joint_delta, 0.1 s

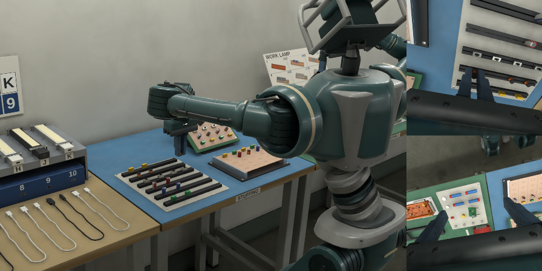R joints 127 76 -91 120 -63 115 -130, 311 -332 309, 0 0 -100, 0 100 0, 110. L joints 93 33 -104 83 -86 78 -130, 525 170 69, 0 0 -100, 0 100 0, 11. Torso joints 358. Base. Camera -688 1099 732, 71 -60 -37, -64 -77 3

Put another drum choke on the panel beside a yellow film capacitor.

L500462505535495501573498 B500500500
